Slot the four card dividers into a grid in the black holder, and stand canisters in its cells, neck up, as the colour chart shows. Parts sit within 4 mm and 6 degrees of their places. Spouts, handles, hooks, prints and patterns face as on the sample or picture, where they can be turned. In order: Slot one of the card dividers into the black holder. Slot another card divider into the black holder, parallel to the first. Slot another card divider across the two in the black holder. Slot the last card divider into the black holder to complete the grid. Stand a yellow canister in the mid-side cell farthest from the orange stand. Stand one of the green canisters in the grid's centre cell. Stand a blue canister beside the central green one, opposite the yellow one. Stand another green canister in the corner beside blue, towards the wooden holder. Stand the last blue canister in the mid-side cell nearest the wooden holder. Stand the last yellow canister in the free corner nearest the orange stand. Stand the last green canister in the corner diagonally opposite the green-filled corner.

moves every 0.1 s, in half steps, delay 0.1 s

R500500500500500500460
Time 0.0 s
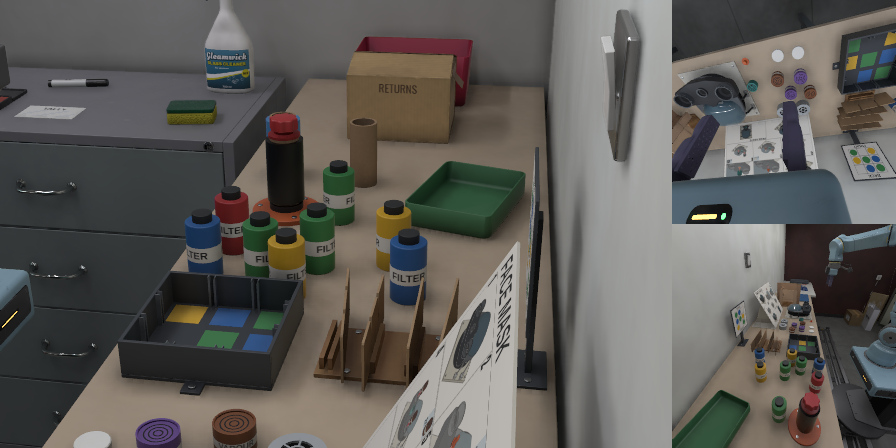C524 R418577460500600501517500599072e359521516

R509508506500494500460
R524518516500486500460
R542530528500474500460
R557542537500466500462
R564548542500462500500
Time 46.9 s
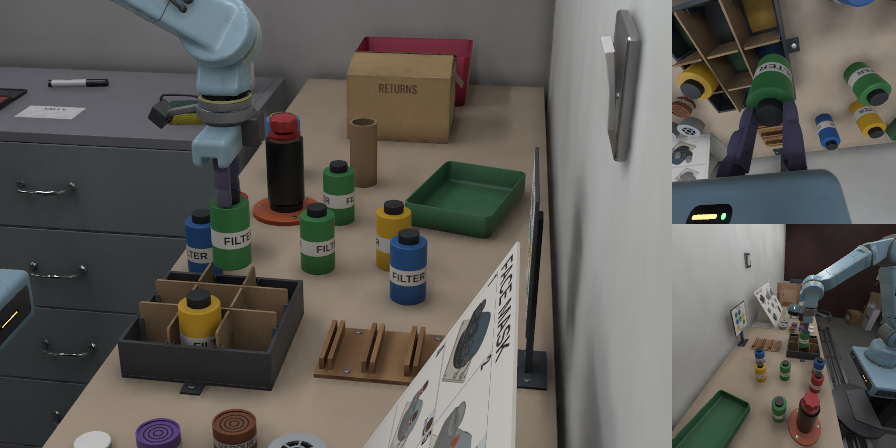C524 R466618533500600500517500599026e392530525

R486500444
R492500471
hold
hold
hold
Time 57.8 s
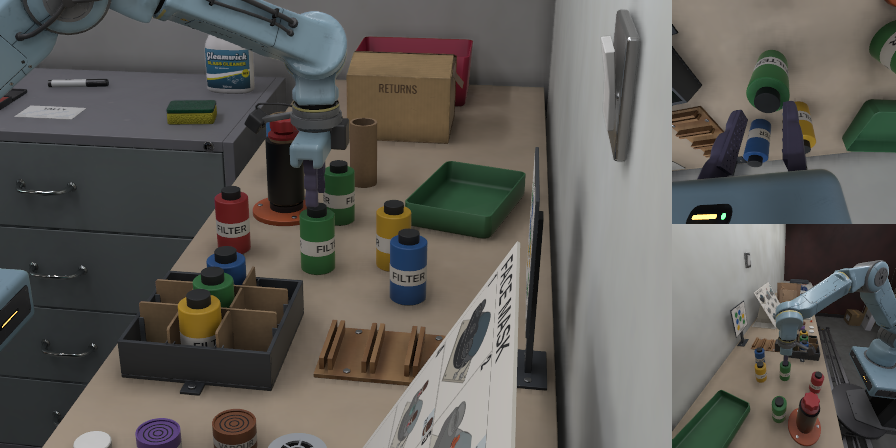C524 R493634572500600500517500599039e421554544

R499518496
hold
hold
R500500500500500500461
hold
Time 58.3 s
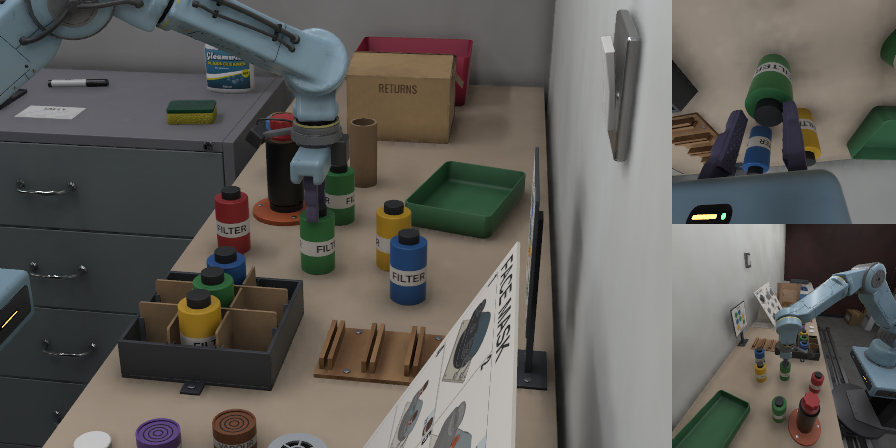C524 R492638571500600500517500599039e422554544

hold
hold
hold
hold
R500496500
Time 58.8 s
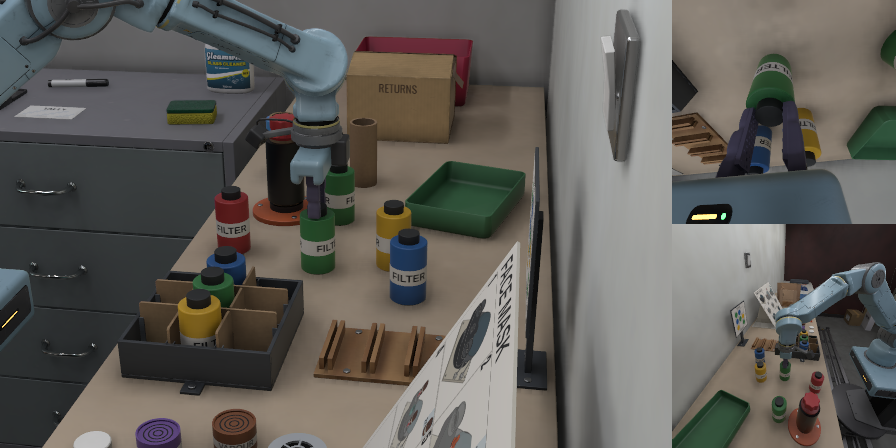C524 R492638571500600500517500599026e422554544

R500482498
R499462494
R492438479
R486424462
R479428437
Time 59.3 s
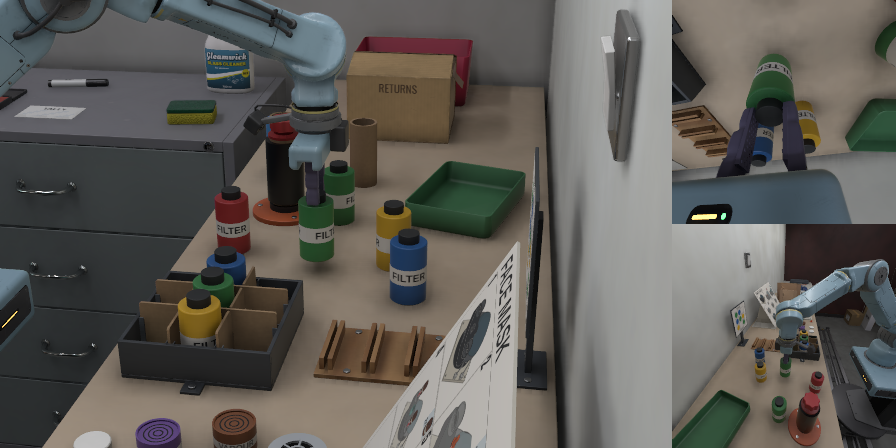C524 R492630569500600500517500599026e419551543

R473450420
R471470406
R469484406
R469494406
R469496408e470480453
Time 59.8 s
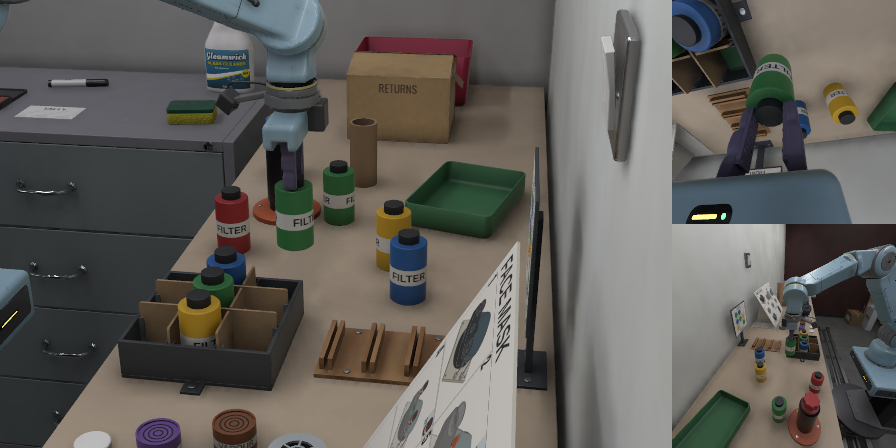C524 R484618545500600500517500599026e407539530

R475498428
R484500452
R493500477
hold
hold
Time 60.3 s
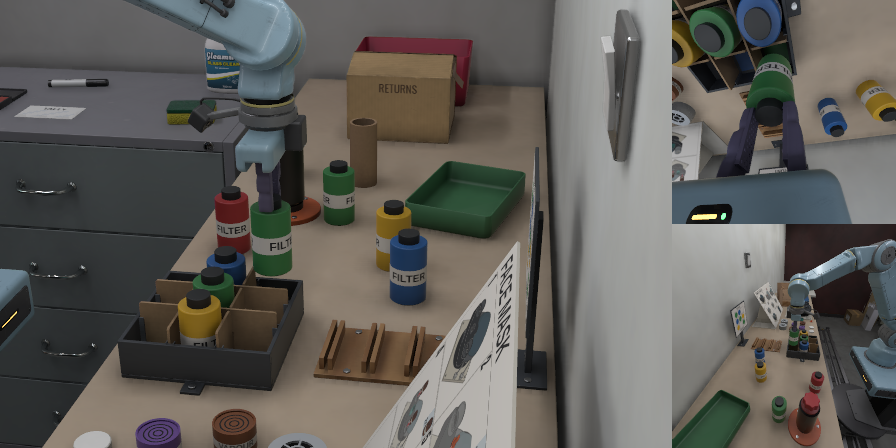C524 R479617531500600500517500599026e403537524

hold
R498512500
R496530503
R498552502
R500564500
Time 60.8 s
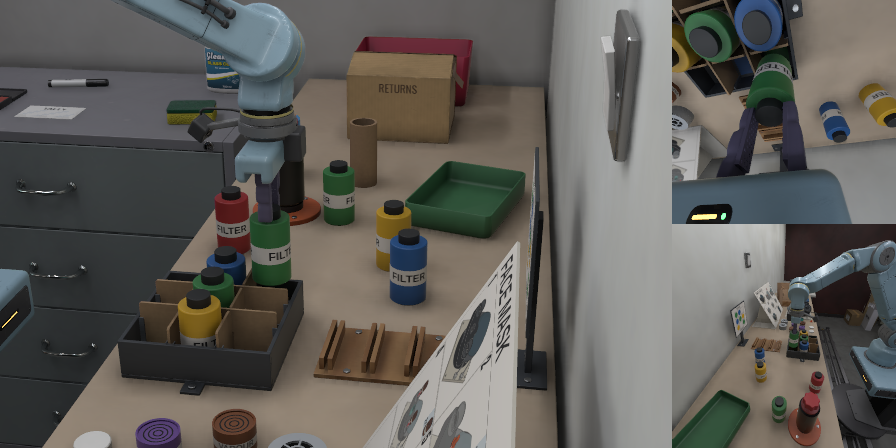C524 R479622532500600500517500599026e404538524

R500560500
R498550500
R500534500
R500524500
hold
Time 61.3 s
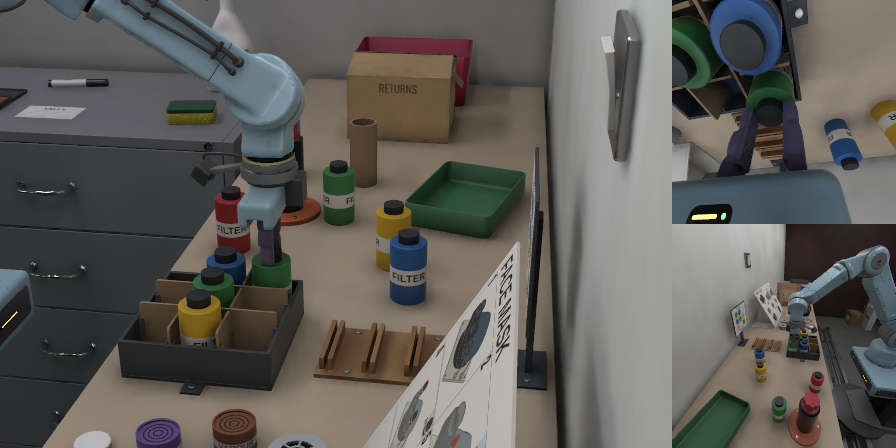C524 R479636531500600500517500599026e409542523

hold
hold
R500500500500500500513
hold
hold
hold
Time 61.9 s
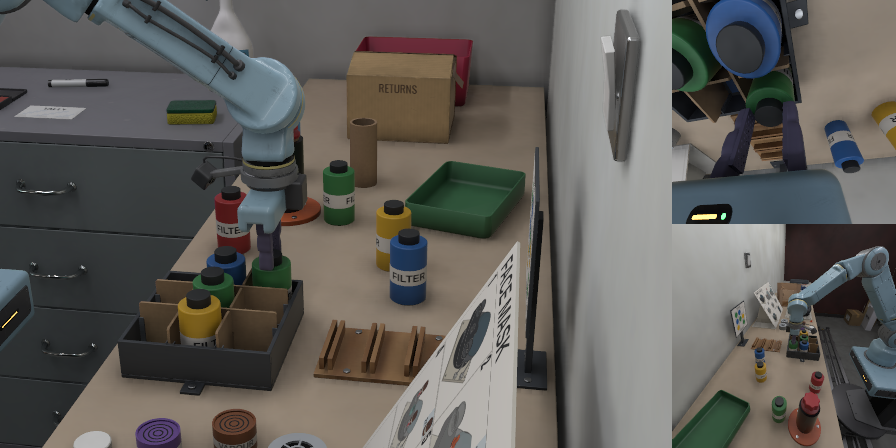C524 R479636532500600500517500599039e410542523

R500498500
R500484500
R502468502
R507460505
R516466509
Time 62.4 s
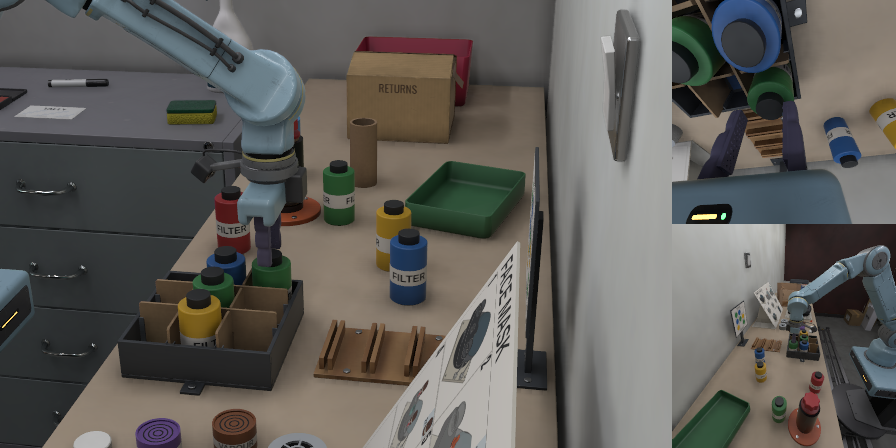C524 R479632532500600500517500599039e408541524

R543478520
R569488529
R589496535
R591498535
R586500533
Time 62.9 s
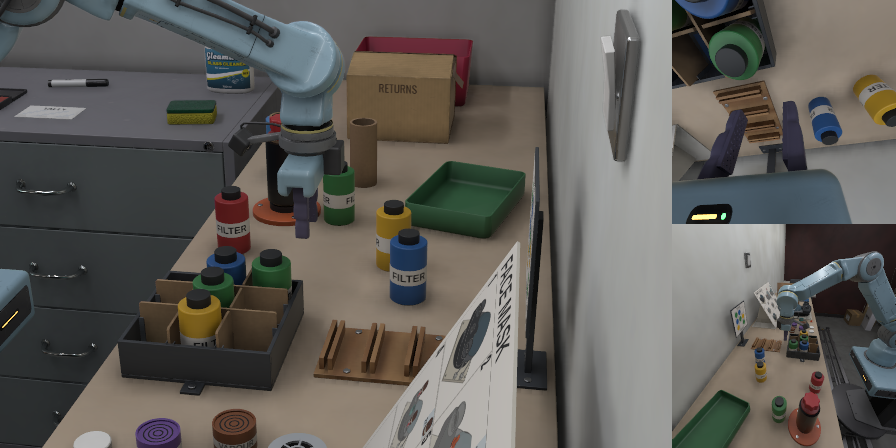C524 R493627538500600500517500599039e417548527

R582500532
R569500527
R558502523
R547504519
R544504517
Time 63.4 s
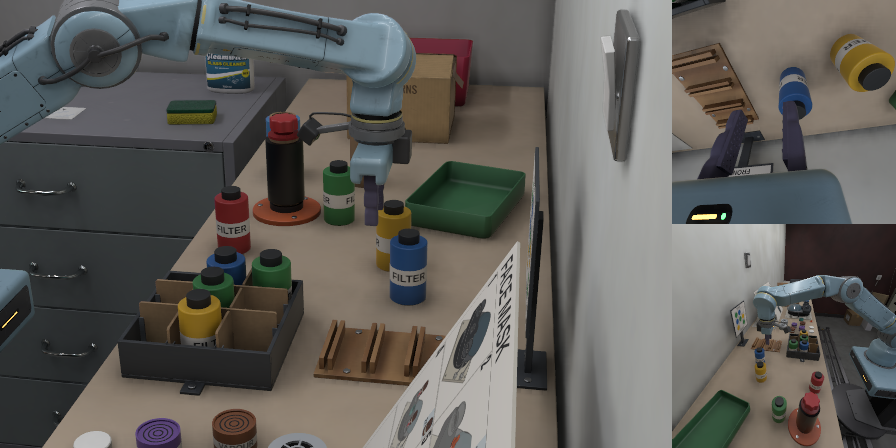C524 R513627546499600500517500599039e433568535

R540508514
R535516511
R524516509
R511510506
hold
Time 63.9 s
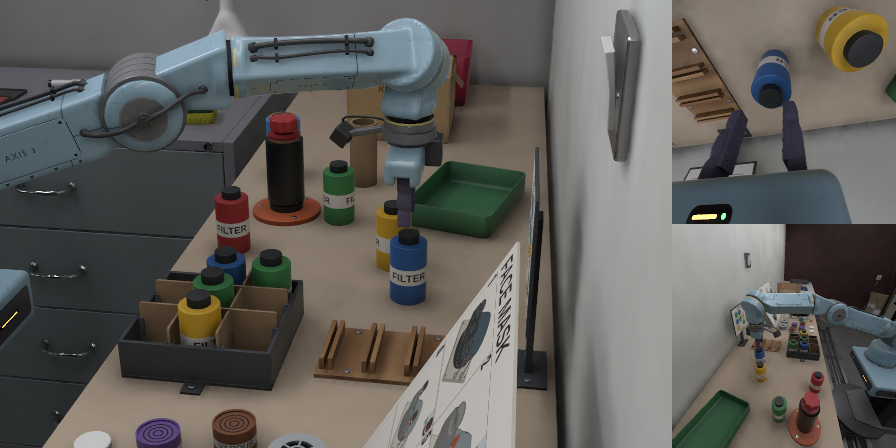C524 R523630550500600500517500599039e442590541

hold
hold
R500514500
R502530498
R501534496
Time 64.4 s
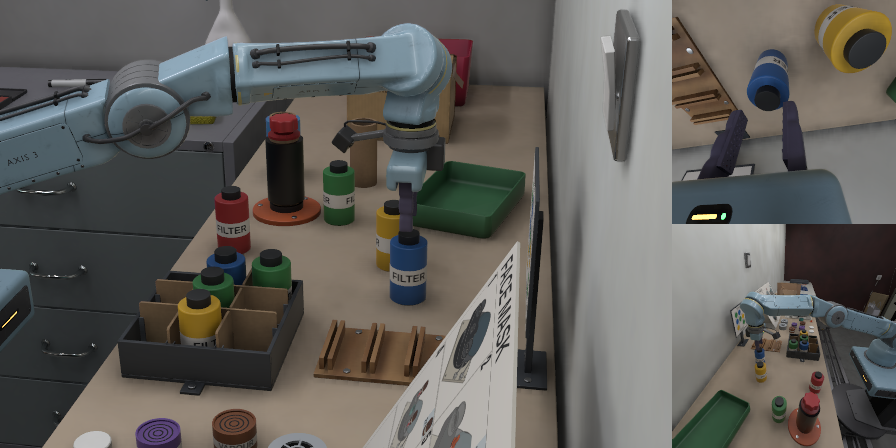C524 R523633550500600500517500599039e442590541

R501530494
R499516496
R500506498
hold
hold
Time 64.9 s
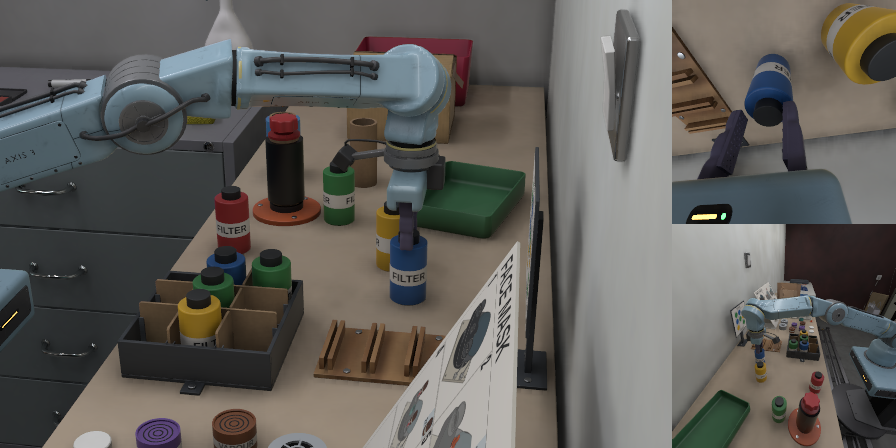C524 R523638549500600500517500599039e442588539

R500500500500500500461
hold
hold
hold
hold
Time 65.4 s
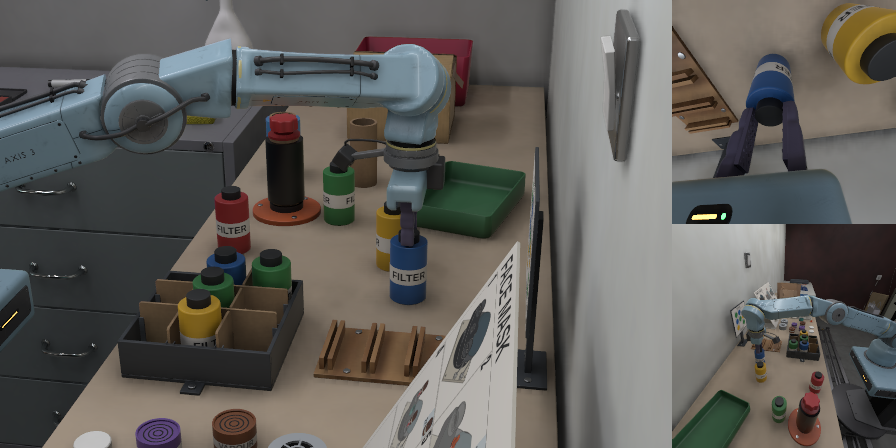C524 R523638549500600500517500599027e442588539

hold
R500498500
R498486498
R495466495
R488436490
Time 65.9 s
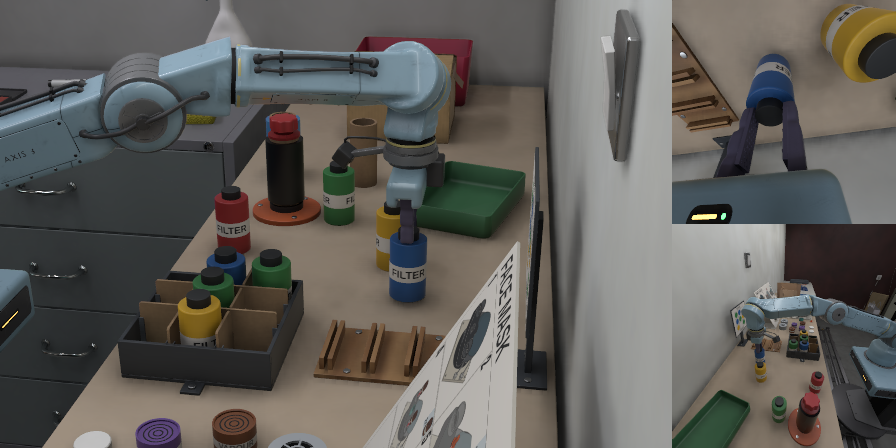C524 R522634548500600500517500599026e441587539

R483414487
R479400486
R477408486
R472434481
R469466480
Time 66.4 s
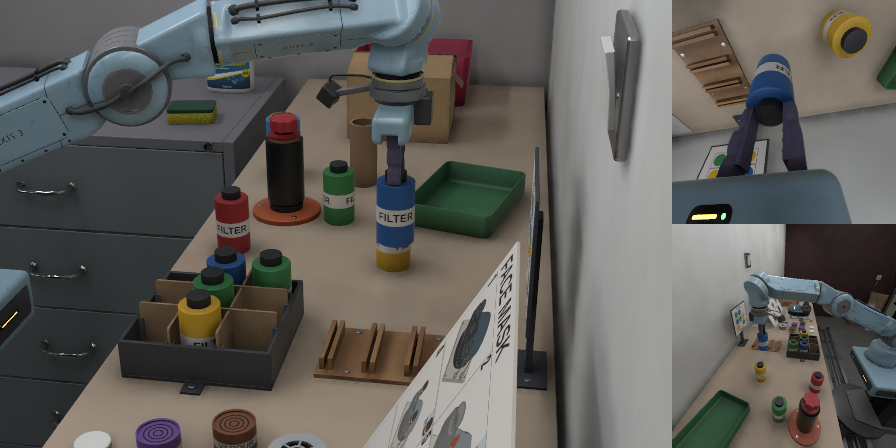C524 R518613545500600500517500598026e438579538

R467480478
R465484477
R455488468
R443494461e441424463
R432498455e435422460
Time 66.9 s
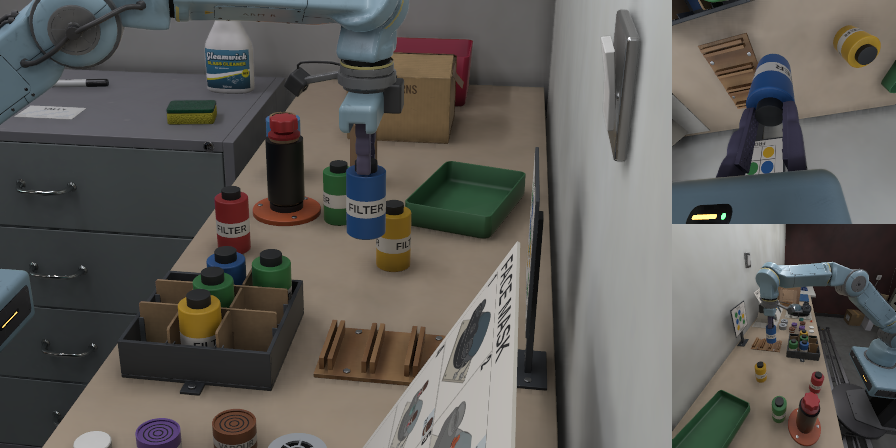C524 R505609536500600500517500599026e424555530

R422500448e429426463
R417500445e426434468
R413498442e425440472
R417504445e430448477
R431520453e447464482
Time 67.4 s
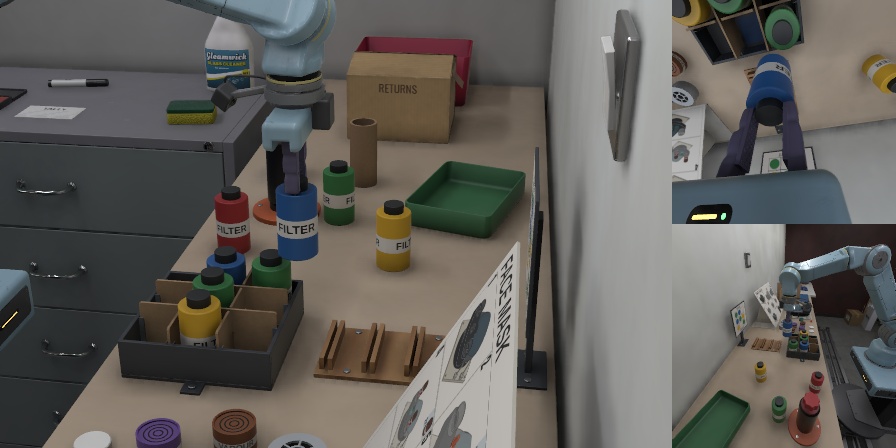C524 R484609522501600500517500599026e404538522

R450534465e469480486
R474540483
R493534495
R500520500
hold
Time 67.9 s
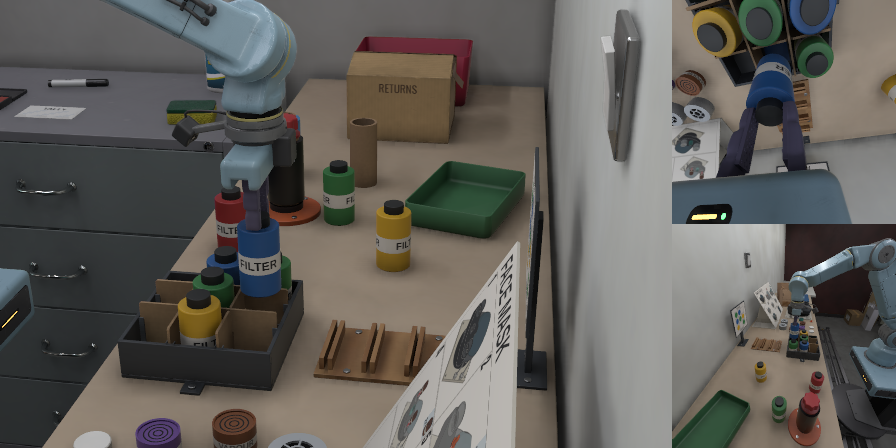C524 R477617517500600500517500599026e400536519

hold
hold
R500512500
R498530502
R498552502
R500562500
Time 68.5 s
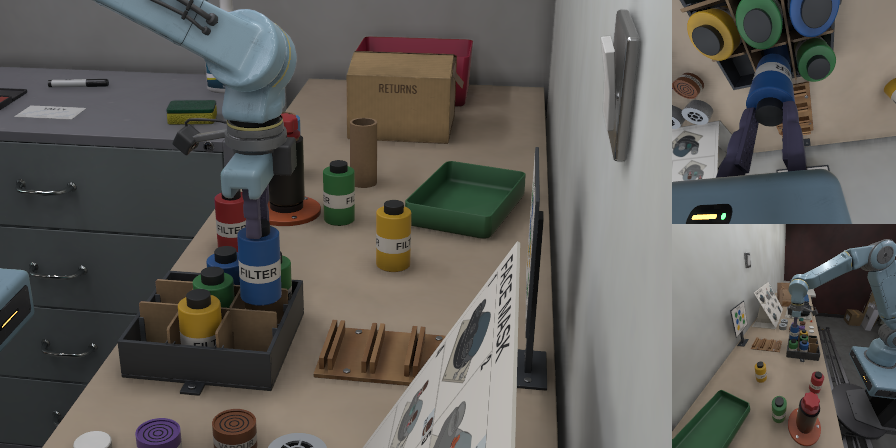C524 R477621517500600500517500599026e401537519

R500562500
R500552500
R500538500498502500500
R500524500
R500510500
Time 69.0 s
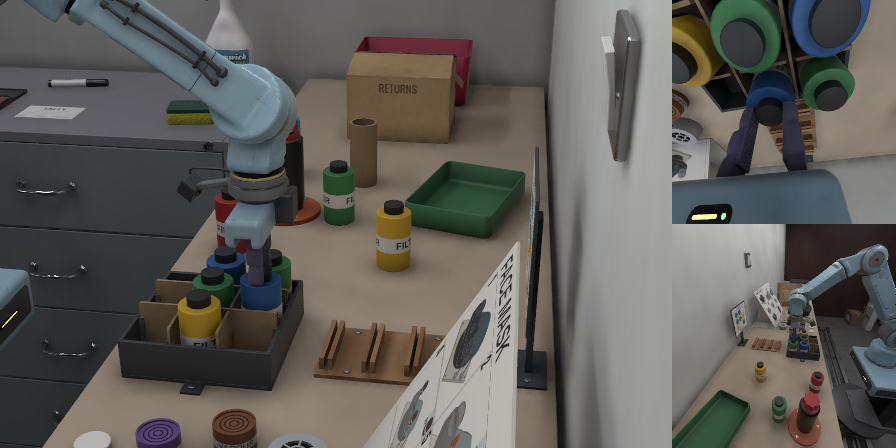C524 R477635517500600500518500598026e407541518

hold
hold
R500502500500500500513
hold
hold
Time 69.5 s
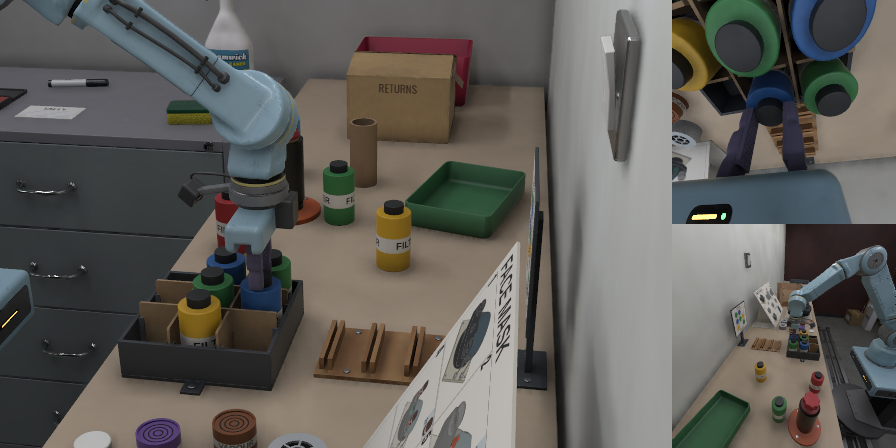C524 R476636517500600500518500598028e408541518

hold
hold
hold
R500492500
R500474502
R503462505
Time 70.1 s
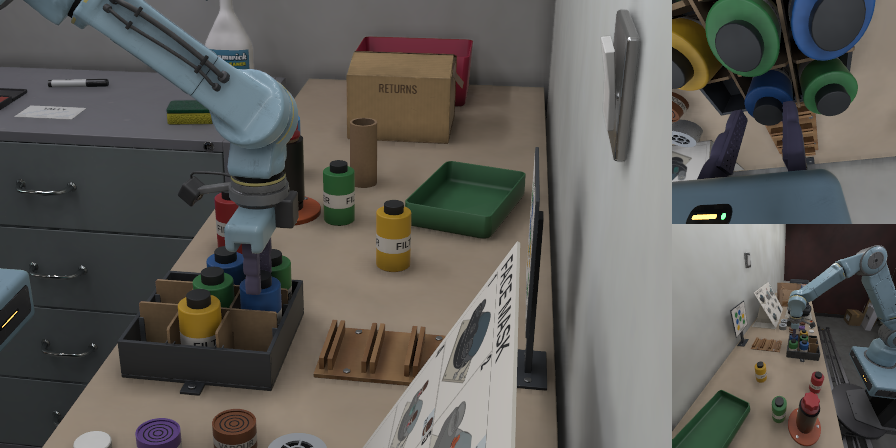C524 R477635517500600500518500598039e407541518

R506464511
R520472527
R537482552
R553492571
R561496579
